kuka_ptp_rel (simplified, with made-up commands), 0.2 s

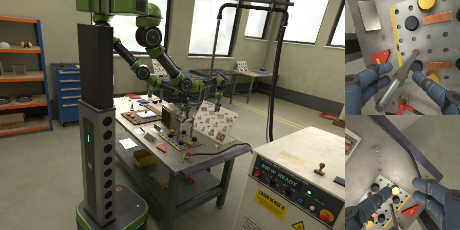R joints 19 38 61 18 -85 128, 659 -418 1092, -24 -16 -96, -80 -53 29, 30, tips 0 -24 145, 12 23 146, -12 23 147. L joints -43 41 32 -9 -51 -159, 517 -188 953, -26 13 -96, 86 -43 -29, 32, tips 0 24 146, 12 -24 147, -12 -26 147. Torso joints 840. Base. Camera -762 -1147 1617, 72 59 -36, 66 -75 10

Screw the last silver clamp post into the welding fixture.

R: PTP_REL {A1 -0.06, A2 -0.04, A3 0.11, A4 -0.04, A5 -0.04, A6 0.07}
R: GRIP(30.3)
L: PTP_REL {A1 -0.01, A2 -2.67, A3 8.22, A4 0.61, A5 -5.47, A6 -0.99}
L: GRIP(30.3)
